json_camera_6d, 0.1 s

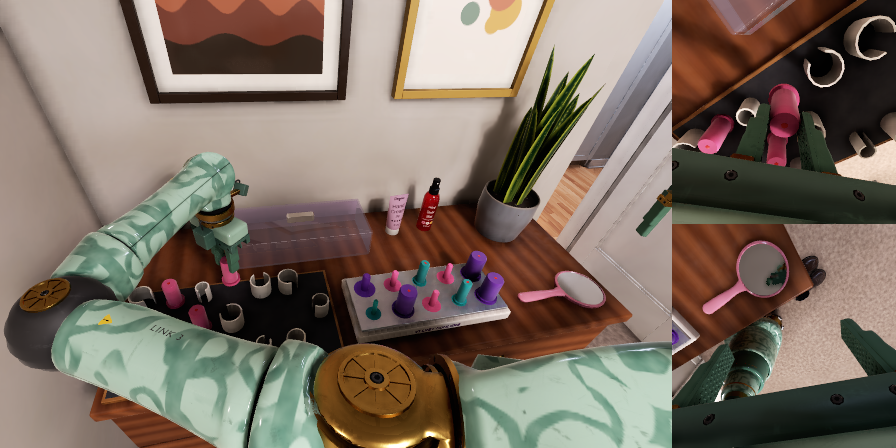R 659 16 645, -6 76 64, 99 11 -4, 110. L -227 80 694, -5 76 64, 83 39 -39, 29. Base. Camera 638, 6 -76 -64
{"right": {"position": [0.659, 0.016, 0.645], "rotation": [0.102, -0.635, 0.766, 0.993, 0.111, -0.041], "gripper": 0.110}, "left": {"position": [-0.227, 0.080, 0.694], "rotation": [0.551, -0.515, 0.657, 0.833, 0.390, -0.393], "gripper": 0.029}, "base": [0.000, 0.000, 0.000]}

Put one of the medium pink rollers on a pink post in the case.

{"right": {"position": [0.660, 0.016, 0.645], "rotation": [0.102, -0.635, 0.766, 0.993, 0.111, -0.040], "gripper": 0.110}, "left": {"position": [-0.213, 0.050, 0.671], "rotation": [0.550, -0.509, 0.662, 0.833, 0.394, -0.389], "gripper": 0.019}, "base": [0.000, 0.000, 0.000]}
